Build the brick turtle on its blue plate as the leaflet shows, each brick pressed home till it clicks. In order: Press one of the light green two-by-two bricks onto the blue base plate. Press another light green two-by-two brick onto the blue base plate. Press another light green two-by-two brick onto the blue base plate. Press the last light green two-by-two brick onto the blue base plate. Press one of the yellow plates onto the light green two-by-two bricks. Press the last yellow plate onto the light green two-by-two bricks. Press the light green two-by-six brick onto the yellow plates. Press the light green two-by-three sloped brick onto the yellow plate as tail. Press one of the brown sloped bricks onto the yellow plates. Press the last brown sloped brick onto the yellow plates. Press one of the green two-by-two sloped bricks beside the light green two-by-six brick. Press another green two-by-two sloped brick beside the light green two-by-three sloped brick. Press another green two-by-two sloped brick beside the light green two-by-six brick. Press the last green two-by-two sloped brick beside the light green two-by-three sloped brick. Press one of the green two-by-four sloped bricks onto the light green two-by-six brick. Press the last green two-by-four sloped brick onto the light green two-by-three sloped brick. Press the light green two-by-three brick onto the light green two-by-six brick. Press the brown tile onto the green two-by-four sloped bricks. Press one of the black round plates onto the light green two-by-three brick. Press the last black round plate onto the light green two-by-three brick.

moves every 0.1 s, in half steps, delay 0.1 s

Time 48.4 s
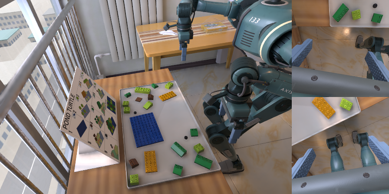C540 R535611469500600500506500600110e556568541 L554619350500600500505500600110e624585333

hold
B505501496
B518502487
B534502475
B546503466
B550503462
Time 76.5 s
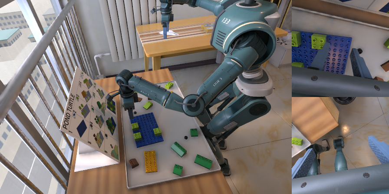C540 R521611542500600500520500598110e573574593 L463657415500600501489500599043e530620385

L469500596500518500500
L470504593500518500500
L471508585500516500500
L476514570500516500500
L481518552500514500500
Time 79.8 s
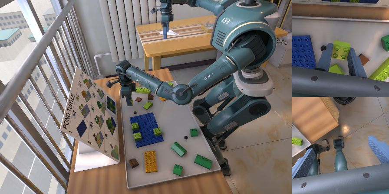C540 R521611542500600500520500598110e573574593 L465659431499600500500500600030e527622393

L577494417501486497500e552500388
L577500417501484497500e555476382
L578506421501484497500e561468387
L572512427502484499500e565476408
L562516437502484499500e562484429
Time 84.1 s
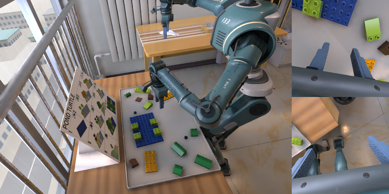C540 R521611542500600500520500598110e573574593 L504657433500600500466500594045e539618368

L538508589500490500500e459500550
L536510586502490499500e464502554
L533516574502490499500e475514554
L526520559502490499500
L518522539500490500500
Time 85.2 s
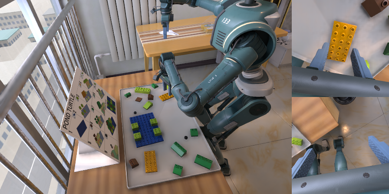C540 R521611542500600500520500598110e573574593 L514663457500600500455500589045e531623385

L500512500
L500524500
L497528499
L500526500502500499500
L500520500
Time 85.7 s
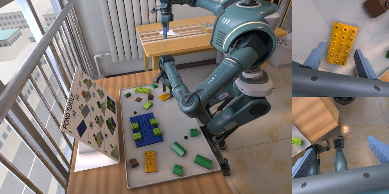C540 R521611542500600500520500598110e573574593 L514668457500600500455500589059e533625384

L500514500
hold
L500502500
L500500500
hold
L500500500500500500460
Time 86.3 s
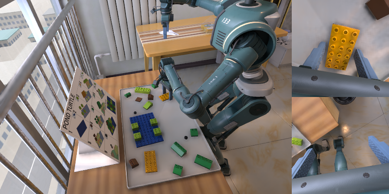C540 R521611542500600500520500598110e573574593 L514671457501600501455500589059e533625384

L500500500500500500460
L500500500500500500460
L500500500500500500460
L500500500500500500490
L500500500500500500490
L500496500500500500490
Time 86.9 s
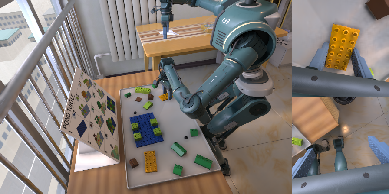C540 R521611542500600500520500598110e573574593 L514671457501600501455500589047e533625384

L498482494500502500500
L493466485500504500500
L483456463500506500500
L474456441500508500500
L466464422500508500500
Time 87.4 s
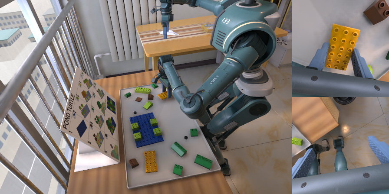C540 R521611542500600500520500598110e573574593 L510661447500600501459499591047e533620378

L460472412500508500500
L456478405500508500500
L457484404498508501500
L457490404498508501500e530456443
L456494402499508498500
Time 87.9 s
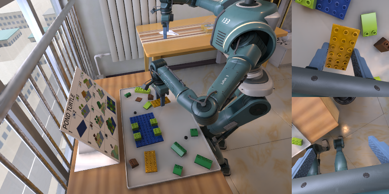C540 R521611542499600500520500598110e573574593 L498656422500600501466499594047e541609361

L456496402499506498500
L456500402500506500500
L457504404498508501500
L458508406498508501500
L464510418500508500500
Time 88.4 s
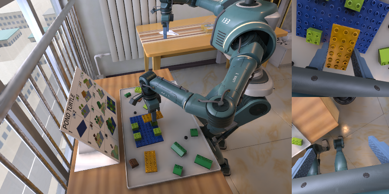C540 R521611542499600500520500598110e573574593 L488657398501600500472500596047e548602352

L469514434500508500500
L479518452498506501500
L487518473498504501500
L495512489
hold
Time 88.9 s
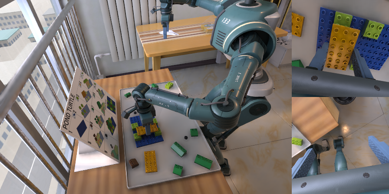C540 R521611542500600500520500598110e573574593 L483661387501600500477500597047e549601351

L500500500
hold
L500500500
L501506502
L499512503500502500500
L498514501
L497514499
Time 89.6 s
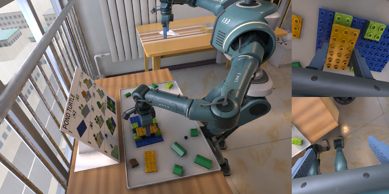C540 R521611542500600500520500598110e573574593 L483663387501600500477500597047e549602351

L500518500503500501500
L500524500
L501524502
hold
L500512500
L500504500499500498500
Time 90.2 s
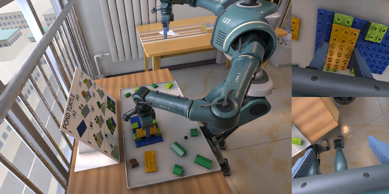C540 R521611543499600500520500598110e573574593 L483664387500600501477499597047e549603351

L500502500
hold
hold
L500502500499500498522
hold
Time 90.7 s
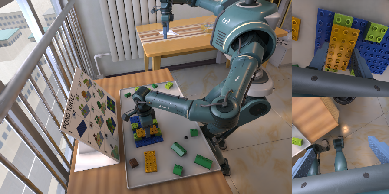C540 R521611542499600500520500598110e573574593 L483664387500600500477500597052e549603351

hold
hold
hold
hold
L500498500
L500484500
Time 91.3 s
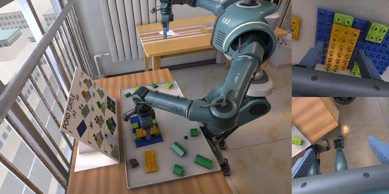C540 R521611542500600500520500598110e573574593 L483664387501600500477500597069e549603352

L500468493
L502466470501504502500
L502476444501508502500
L501486421500510500500
L502494411499510498500
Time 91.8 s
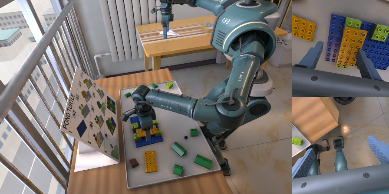C540 R521611542500600500520500598110e573574593 L483658374500600500483500599069e553598348

L502502406500510500500
L502510411500510500500
L503516424500510500500
L503520441500508500500
L500522462500506500500
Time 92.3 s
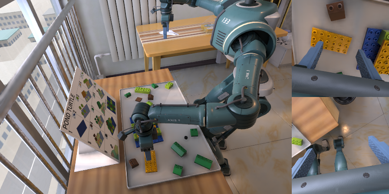C540 R521611542500600500520500598110e573574593 L484661355500600501491499600069e558594344

L500520478498506501500
L500514493
hold
hold
hold
hold
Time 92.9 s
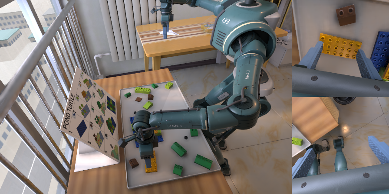C540 R521611542500600500520500598110e573574593 L484663352500600500494500600069e558595344

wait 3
L498512501502500499524
L498524501
L500526500
L502520499
L500514500
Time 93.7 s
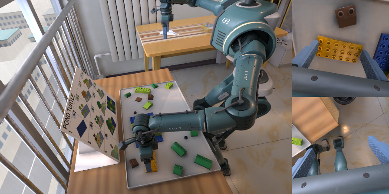C540 R521611542500600500520500598110e573574593 L484668352501600501494499600093e557597345

L500510500
hold
hold
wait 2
L500502500500500500460
L500502500500500500460
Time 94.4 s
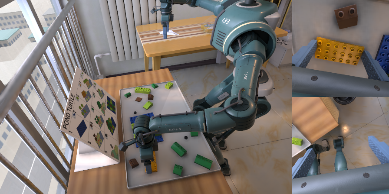C540 R521611542500600500520500598110e573574593 L484669352500600500494500600089e557597345

L500502500500500500460
L500502500500500500490
L500490500500500500490
L500472500500500500490
L498452511500510500500
L498440530500530500500
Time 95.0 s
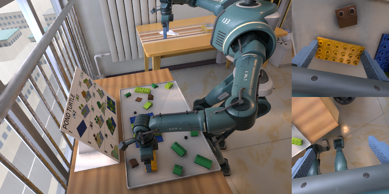C540 R521611542500600500520500598110e573574593 L484665352500600500494500600089e558595345

L496444557502550499500e491486501
L494460583502564499500
L491478601500570500500
L493488607500572500500
L493494607500572500500
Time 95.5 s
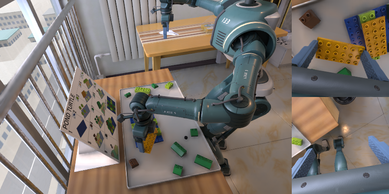C540 R521611542500600500520500598110e573574593 L482654375501600500551500586089e552596348

L492502605500574500500
L492508598503574501500
L492514584503572501500
L494518561500564500500
L497520540500550500500
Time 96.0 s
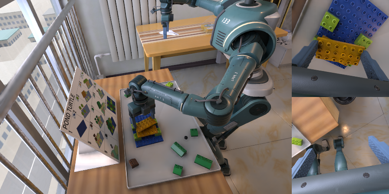C540 R521611542500600500520500598110e573574593 L480656397500600500591500541089e542603356

L499516520501532502500
hold
hold
L500500500
hold
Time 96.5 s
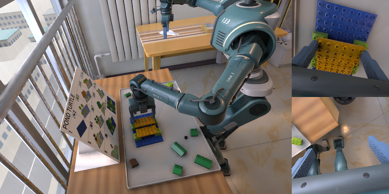C540 R521611542500600500520500598110e573574593 L480659401500600500597500522089e542604358

L500504500499500498500
L500512500
L498514501
L500512500
L500508500
L501506497
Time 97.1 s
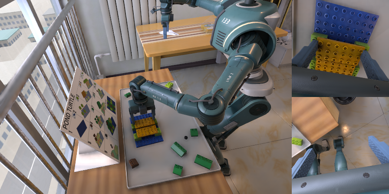C540 R521611542500600500520500598110e573574593 L480661401501600500598499522089e541605358

L501510497
L499522498
L500526500
L500520500
L500514500
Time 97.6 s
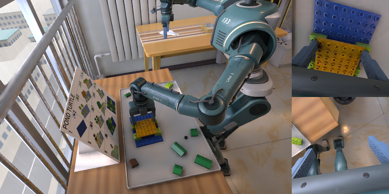C540 R521611543499600500520500598110e573574593 L480663401500600500597500522089e542606358

L500506500e499494498
L500500500
hold
hold
L500500500500500500510
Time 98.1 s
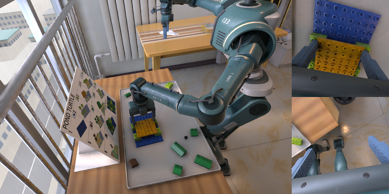C540 R521611542500600500520500598110e573574593 L480663401500600500597500522089e541605358

L500500500500500500507
hold
hold
L499498503
L499484510500492500500
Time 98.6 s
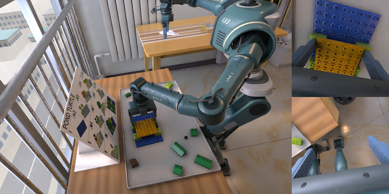C540 R521611542500600500520500598110e573574593 L480662401500600500597500523096e541605358

L501470523500484500500
L502470551500474500500
L502478577499464498500
L501484597500460500500
L502490606500458500500
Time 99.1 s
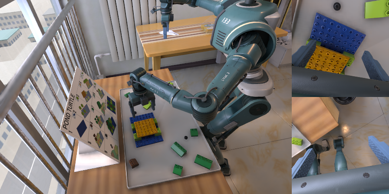C540 R521611542500600500520500598110e573574593 L480656417501600500588500547096e535607366

L502494610500458500500
L500498612500458500500
L500500612500460500500
L502504610500460500500
L502508610501458502500e471512585
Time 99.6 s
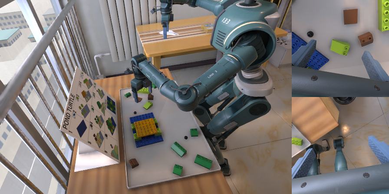C540 R521611542500600500520500598110e573574593 L480656450501600499561500579096e524613387

L502510606501458502500
L501514594501458502500
L500518578500460500500
L501522554500468500500
L501520531501476502500
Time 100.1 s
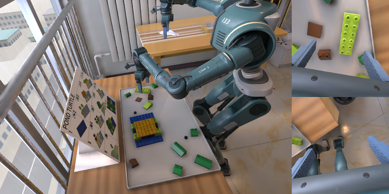C540 R521611543500600500520500598110e573574593 L480660470501600499533500594096e521616407

L500514512
hold
L500500500502500499500
L500500500
L500500500500500500500
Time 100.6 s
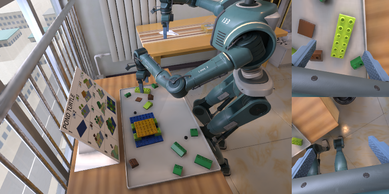C540 R521611542500600500520500598110e573574593 L481662471501600500528499596096e521617408

L500500500500500500460
L500502500500500500460
L499504498500500500460
L500504500498500501460
L500504500498502501460
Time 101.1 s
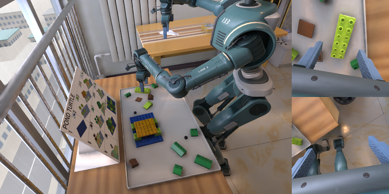C540 R521611542500600500520500598110e573574593 L481662471500600500528500596058e521617408

L500502500500502500467
L500504500500500500500
L502506499
L502508499
L500510500
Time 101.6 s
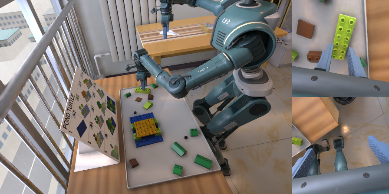C540 R521611542500600500520500598110e573574593 L481663471500600500528500596030e521618408

L500514500
L500514500
L500510500
hold
hold
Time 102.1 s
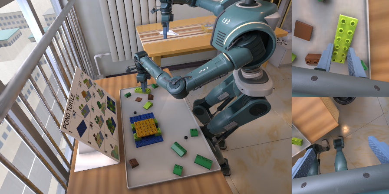C540 R521611542500600500520500598110e573574593 L481666471500600500528500596029e522619409

hold
hold
L500502500500500500471
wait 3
L500492500
L500472500
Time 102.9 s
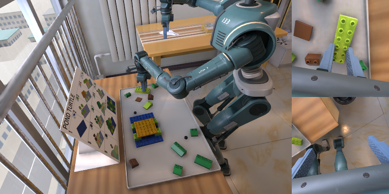C540 R521611542500600500520500598110e573574593 L481665471500600500528500596025e522618409

L500452488500506500500
L500440467500516500500
L499444439500528500500
L500458415500534500500
L499474398499538498500
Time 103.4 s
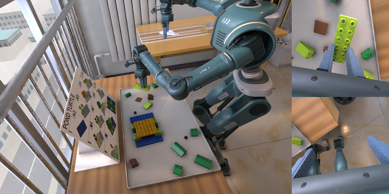C540 R521611542500600500520500598110e573574593 L481652456499600500548500588025e521614397

L499484391499540498500e520478409
L500490393499540498500e527476409
L501492390500540500500
L499496391500538500500
L499500391500538500500
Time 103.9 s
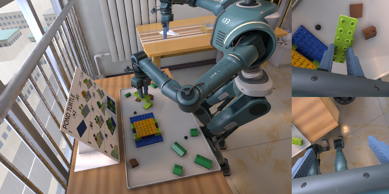C540 R521611542499600500520500598110e573574593 L481649430500600500574500567025e529608374

L500504393499540498500
L500506393499540498500
L498508401500538500500
L498514416500540500500
L499518436498536501500
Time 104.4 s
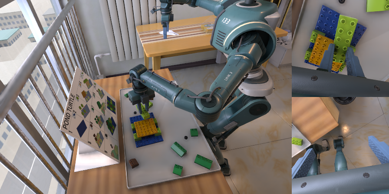C540 R521611542500600500520500598110e573574593 L481652401500600500594500533025e541603358

L500520460498528501500
L499516477500518500500
hold
hold
hold
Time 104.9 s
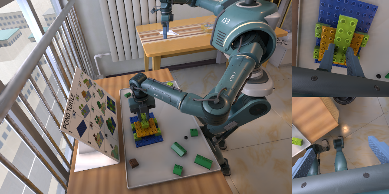C540 R521611542500600500520500598110e573574593 L481655397500600500597500523025e543602355

L501506502
L503514501
L501516502
L498514501
L498522501
L500534500
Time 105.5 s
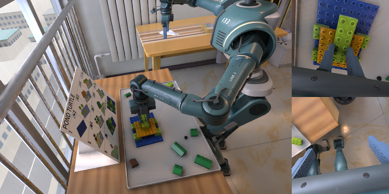C540 R521611543499600500520500598110e573574593 L481657397500600500597500523025e544603356

L500538500
L500530500
L500516500
L500504500
L500500500
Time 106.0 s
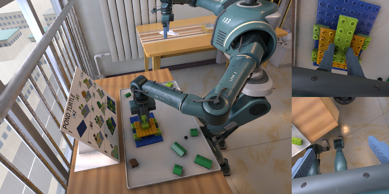C540 R521611542500600500520500598110e573574593 L481658397500600500597500523025e544603356

hold
hold
hold
L500500500500500500515
hold
hold
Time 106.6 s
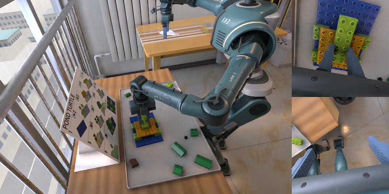C540 R521611542499600500520500598110e573574593 L481658397500600500597500523034e544603356

hold
L501498502
L501484509500508500500
L501472521500520500500
L506472546500536500500
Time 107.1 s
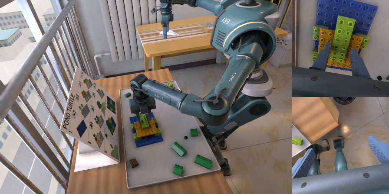C540 R521611542500600500520500598110e573574593 L481655399500600500599500516040e543603356

L512480573500548500500
L513490594500556500500
L514500603500558500500e458514549
L515510605499556498500e458514553
L514516600500556500500
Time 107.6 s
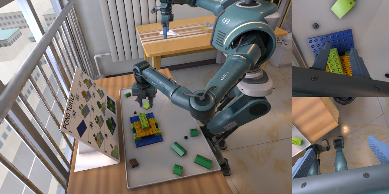C540 R521611542500600500520500598110e573574593 L484653424500600499594500467040e533606367

L513526587502556499500
L510534567502554499500
L505534542500544500500
L503528519500532500500
L502516506501518502500
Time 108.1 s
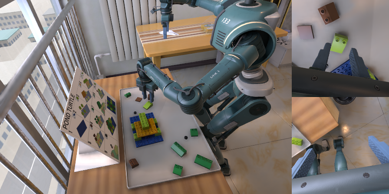C540 R521611542500600500520500598110e573574593 L486661439500600499571499430040e528610377

hold
L500502500500500500500
hold
L500500500
L500500500500500500504
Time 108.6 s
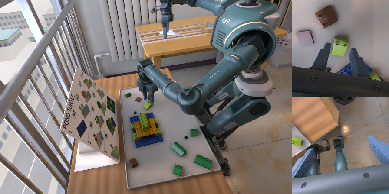C540 R521611542500600500520500598110e573574593 L486662439500600500569500428040e528610377

L500506500
L500514500
L500524500
L500530500
L500526500
